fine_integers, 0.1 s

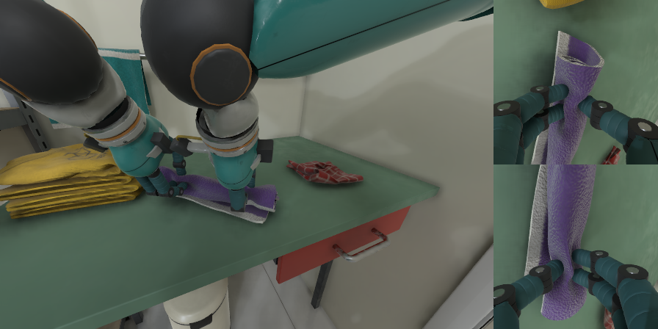R 469 4 913, 61 -8 -78, 78 -10 62, 7, tips 0 -21 145, 12 4 146, -12 3 147. L 498 136 915, 61 -11 -79, 78 -12 62, 10, tips 0 11 144, 12 -15 146, -12 -16 146. Base. Head 0 24. Camera 200 0 1073, 91 0 -41, 0 -100 0
46913,416,91335,19346,16987,5845,716,0,-2074,14521,1152,434,14616,-1152,269,14702,49807,13591,91462,19563,16680,5694,955,0,1105,14371,1151,-1499,14580,-1152,-1621,14607,0,0,0,-14,4183

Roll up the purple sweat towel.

46105,464,90668,19411,17063,5726,51,0,-965,14151,1152,-357,14241,-1152,-713,14222,49034,13754,90765,19628,16777,5558,41,0,380,14066,1152,-1072,14420,-1152,-983,14372,2,-4,0,-15,4176
